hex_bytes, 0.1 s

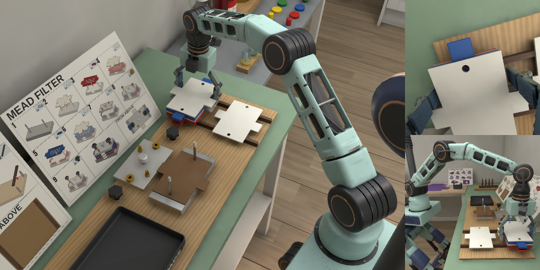R -10 982 1108, -1 100 0, 89 1 -46, 116. Base. Camera 1824, 0 73 69, 100 -1 0

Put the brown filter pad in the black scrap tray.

8007FE780800800800282800800800
